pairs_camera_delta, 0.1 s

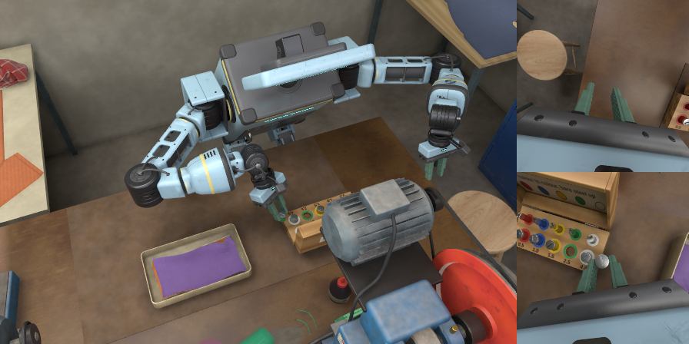R 67 125 1368, 38 77 51, -63 62 -48, 23. L 556 6 1426, 11 79 60, -93 30 -22, 32. Base. Camera 1239, -1 -62 -78

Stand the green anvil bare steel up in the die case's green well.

R: position x=+15 y=-10 z=+8 rotation rx=+0.1 ry=+5.6 rz=+7.0 grip=-23 | L: position x=+0 y=+0 z=+0 | base forward=+0 left=+0 turn_left=+0.0
